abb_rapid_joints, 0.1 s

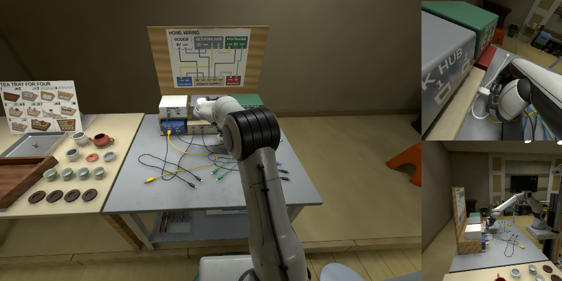R joints -15 36 82 -67 77 111, 757 23 26, 30 -1 -95, -2 -100 0, 0, tips 23 55 154, 26 76 157, 10 63 94, -15 59 84, -31 57 76. Torso joints 378. Base. Head -2 42. Camera 24 154 651, 74 -3 -67, -3 -100 0
MoveAbsJ [-14.7,36.5,81.9,-67.1,76.5,111.4], vmax, fine, tool0;
g_MoveTo 0.0;
Set_thumb [22.8,55.3,154.1];
Set_index [26.3,75.9,156.9];
Set_middle [9.6,62.6,93.9];
Set_ring [-14.5,58.7,84.0];
Set_little [-30.9,57.4,76.0];
Set_torso [377.7];
Set_base [0.0,0.0,0.0];
Set_head [-2.0,41.9];

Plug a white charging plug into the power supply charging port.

MoveAbsJ [-14.8,36.9,80.9,-67.2,76.7,110.8], vmax, fine, tool0;
Set_thumb [24.8,57.3,153.1];
Set_index [27.3,72.4,155.0];
Set_middle [9.0,62.5,96.5];
Set_ring [-14.5,58.7,86.5];
Set_little [-29.8,57.4,78.0];
Set_base [0.3,-0.1,0.0];
